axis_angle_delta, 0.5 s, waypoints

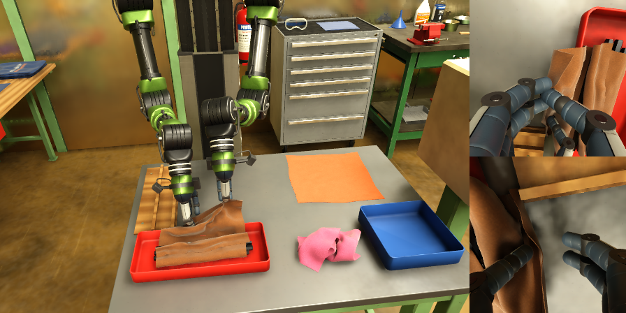R 618 -5 885, -3 10 -99, -100 -4 3, 31, tips 0 -25 146, 12 24 146, -12 24 147. L 617 94 955, -4 -1 -100, 99 12 -4, 0, tips 0 2 144, 12 -4 147, -12 -4 147. Base. Camera 1353 162 1560, -84 -4 -54, -3 100 -4

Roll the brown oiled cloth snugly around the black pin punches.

right position: 0.1 0.0 -0.7; rotation: 0.01 1.00 -0.07 0.2; gripper: 2.3; thumb: 0.0 0.3 0.0; index: 0.0 -0.3 0.0; middle: 0.0 -0.4 0.0
left position: 0.0 0.0 0.0; gripper: 0.0; thumb: 0.0 -2.2 -1.4; index: 0.0 1.9 -1.0; middle: 0.0 1.9 -1.0
base: 0.0 0.0 0.0
